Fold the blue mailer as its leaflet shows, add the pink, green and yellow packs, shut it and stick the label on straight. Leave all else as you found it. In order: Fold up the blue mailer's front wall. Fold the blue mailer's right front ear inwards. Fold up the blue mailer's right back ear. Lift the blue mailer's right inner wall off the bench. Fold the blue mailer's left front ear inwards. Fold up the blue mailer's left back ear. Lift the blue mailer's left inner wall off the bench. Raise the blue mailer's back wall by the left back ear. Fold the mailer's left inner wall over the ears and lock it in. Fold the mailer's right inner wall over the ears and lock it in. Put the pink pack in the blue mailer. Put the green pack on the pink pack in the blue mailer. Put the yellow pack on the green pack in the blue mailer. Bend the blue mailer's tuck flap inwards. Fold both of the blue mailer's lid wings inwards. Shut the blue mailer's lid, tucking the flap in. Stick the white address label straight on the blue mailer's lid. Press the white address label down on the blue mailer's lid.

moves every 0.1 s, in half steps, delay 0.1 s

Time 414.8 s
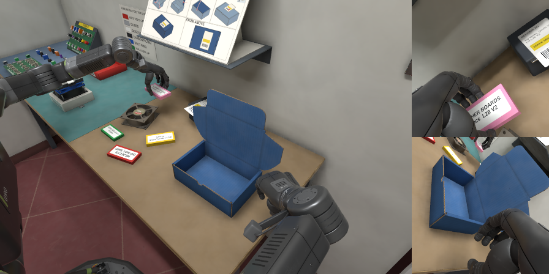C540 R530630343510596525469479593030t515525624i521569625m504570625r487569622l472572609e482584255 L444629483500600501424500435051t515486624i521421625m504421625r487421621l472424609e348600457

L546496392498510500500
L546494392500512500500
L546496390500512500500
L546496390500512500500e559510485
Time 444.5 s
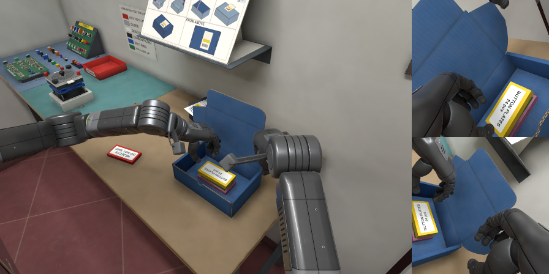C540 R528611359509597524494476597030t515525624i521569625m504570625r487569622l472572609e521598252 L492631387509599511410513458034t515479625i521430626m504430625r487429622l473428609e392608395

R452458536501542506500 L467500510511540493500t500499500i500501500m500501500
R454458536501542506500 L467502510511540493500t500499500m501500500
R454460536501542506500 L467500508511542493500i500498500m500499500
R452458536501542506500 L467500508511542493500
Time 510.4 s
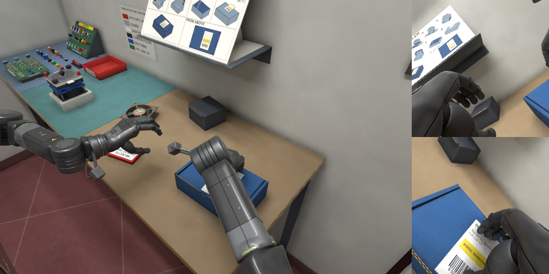C540 R504639371501600503539497592063t514509624i521585625m504587625r487589622l472591608e517602273 L452621394556570544445571456050t515486624i521421625m504421625r488420621l472418609e343609401

R502522496498508500500m500502501
R502522496498510500500
R502522496498510500500
R501522494498510500500
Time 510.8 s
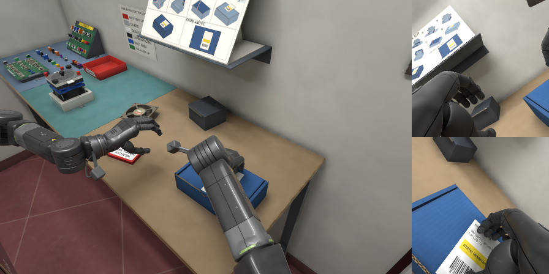C540 R504639372502600503544496590064t512508624i522586625m505587625r487589622l472591608e517602273 L452621394556570544445571456050t515486624i521421625m504421625r488420621l472418609e343609401

R501522494496510500500
R501522494496508502500
R501522494498506502500
hold
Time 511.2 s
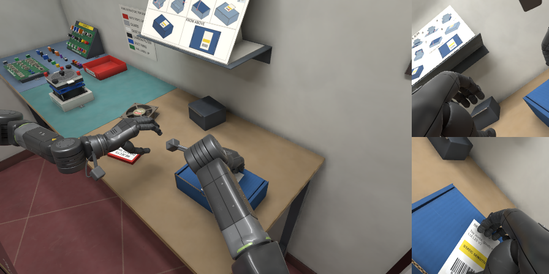C540 R503639372502600503548496588066t512507624i522588625m505588625r487589622l472591608e517603274 L452621394556570544445571456050t515486624i521421625m504421625r488420621l472418609e343609401

hold
hold
R501508494
R501490494
R502464496
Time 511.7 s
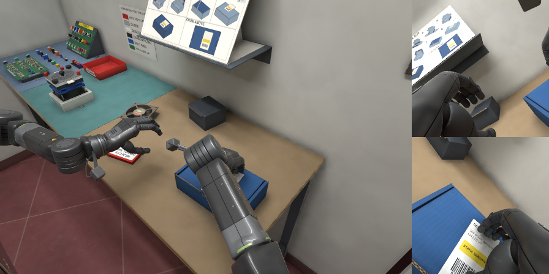C540 R503639371502600503549497587068t514506624i521588625m505590625r487589622l472591608e517603274 L452621394556570544445571456050t515486624i521421625m504421625r488420621l472418609e343609401

R505438491500500500500t501498500i500501500
R513422470504492500500e519460472
R526422443508482497500
R541434419510474497500
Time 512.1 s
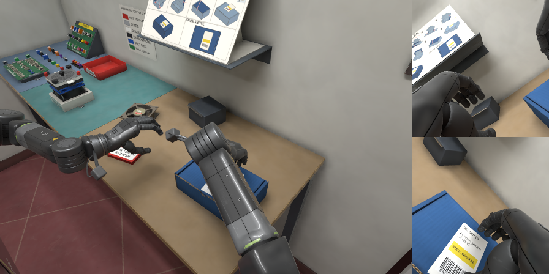C540 R505628368502600504547496588069t515505624i521589625m504589626r487589622l472591608e518599273 L453621395556570544445571456050t515486624i521421625m504421625r488420621l472418609e343609401

R545448406512470497500
R551456399514468496500
R551456399515468494500
R549456402513468494500
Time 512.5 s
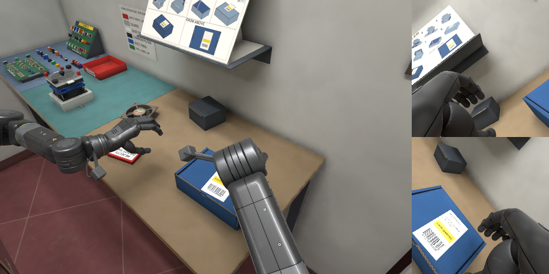C540 R515618351503599513528487595070t515504624i521589625m504589626r487589622l472591608e522593250 L453621394556570544445571456050t515486624i521421625m504421625r488420621l472418609e343609401

R546458408514470496500
R529470438510478497500
R513486472504490500500
hold
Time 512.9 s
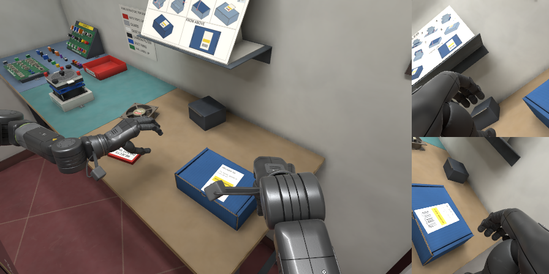C540 R522611336503598521511478597070t515504624i521589625m504589626r487589622l472591608e519588228 L453621394556570544445571456050t515486624i521421625m504421625r488420621l472418609e343609401

hold
hold
hold
hold
